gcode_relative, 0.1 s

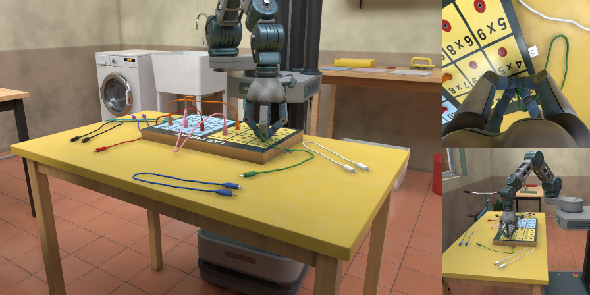R 496 184 56, 1 0 -100, 96 27 1, 8, tips 0 -8 153, 9 0 152, 0 18 156, -12 0 154. Base. Camera 1471 548 349, -85 -44 -31, -46 89 -1

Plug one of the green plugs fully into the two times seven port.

G91 G1 X0.0 Y0.4 Z-2.7 A0.0 B0.0 C0.0 S0.0
